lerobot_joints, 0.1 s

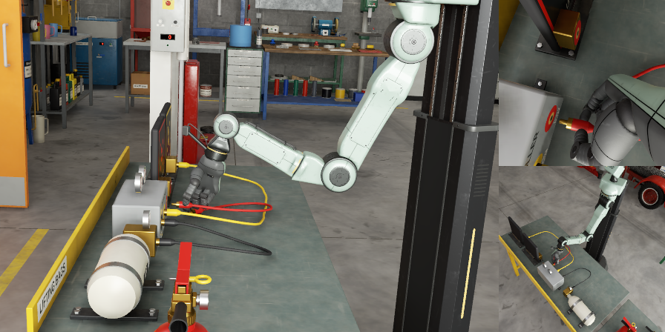R joints 24 18 99 3 -100 108, 633 -200 42, 62 40 -68, -34 -65 -68, 5, tips 21 38 129, 25 70 131, 8 55 76, -14 52 67. Torso joints 636. Base. Camera 1217 1475 632, -41 -88 -25, -91 41 5
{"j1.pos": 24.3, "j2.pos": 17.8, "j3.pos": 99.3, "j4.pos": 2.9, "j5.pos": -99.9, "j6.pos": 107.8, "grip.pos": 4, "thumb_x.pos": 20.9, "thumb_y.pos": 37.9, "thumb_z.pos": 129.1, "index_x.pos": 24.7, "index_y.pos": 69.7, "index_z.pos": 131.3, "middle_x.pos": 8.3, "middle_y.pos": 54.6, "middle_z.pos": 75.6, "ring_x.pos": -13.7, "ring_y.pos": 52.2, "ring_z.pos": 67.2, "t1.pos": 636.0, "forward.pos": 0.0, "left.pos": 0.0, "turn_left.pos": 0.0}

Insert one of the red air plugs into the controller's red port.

{"j1.pos": 23.5, "j2.pos": 19.8, "j3.pos": 97.5, "j4.pos": 1.8, "j5.pos": -102.5, "j6.pos": 111.4, "grip.pos": 0, "thumb_x.pos": 23.2, "thumb_y.pos": 46.9, "thumb_z.pos": 125.5, "index_x.pos": 26.1, "index_y.pos": 60.6, "index_z.pos": 127.0, "middle_x.pos": 8.3, "middle_y.pos": 54.6, "middle_z.pos": 75.9, "ring_x.pos": -13.7, "ring_y.pos": 52.2, "ring_z.pos": 67.5, "t1.pos": 636.0, "forward.pos": 0.0, "left.pos": 0.0, "turn_left.pos": 0.0}
